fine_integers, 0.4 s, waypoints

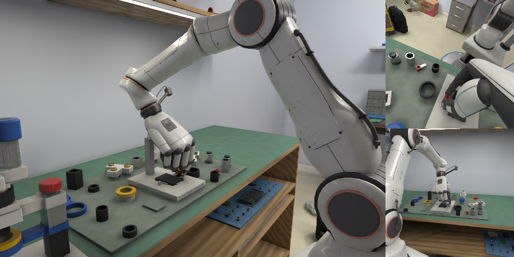R 578 29 53, 25 -19 -95, -94 -29 -19, 1, tips 22 51 176, 23 83 178, 10 64 89, -15 61 79, -31 60 72. Base. Camera -117 462 359, 80 -56 -21, -57 -82 1
57773,2934,5309,-24664,18769,-4998,138,2180,5081,17597,2284,8253,17803,963,6443,8908,-1465,6104,7931,-3126,5950,7209,0,0,0

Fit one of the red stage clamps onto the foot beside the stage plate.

57752,2922,5036,-24662,18754,-4999,0,2447,6144,17323,2390,7222,17496,954,6399,8929,-1457,6082,7933,-3046,5922,7210,1,0,0
